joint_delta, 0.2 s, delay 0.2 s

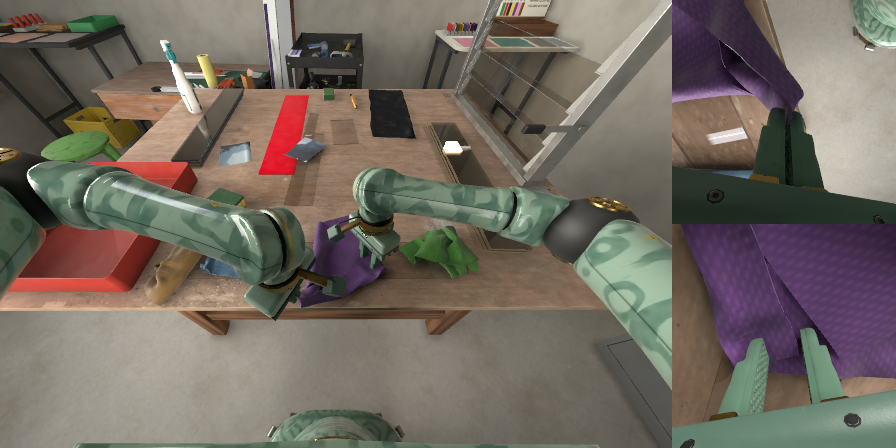R joints 83 24 -87 97 109 -109 -16, 474 -80 20, -5 -3 -100, 82 57 -6, 27. L joints 97 28 -99 133 106 -106 19, 358 82 78, 13 1 -99, -86 50 -11, 2. Torso joints 247. Base. Head 0 50. Camera 182 0 497, 64 0 -77, 0 -100 0

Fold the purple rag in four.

R498497501494498501496494 L500500500499501500500498 B500500500
